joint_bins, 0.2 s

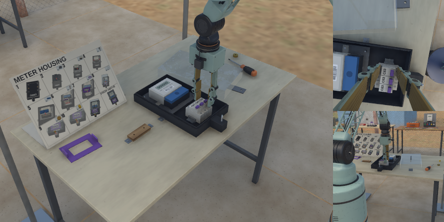R joints 2 42 109 -1 29 -91, 764 -34 86, -1 -1 -100, -100 0 1, 56. Torso joints 158. Camera 82 963 966, 52 -58 -62, -74 -67 0

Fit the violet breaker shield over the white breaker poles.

128 124 127 128 133 128 81 128
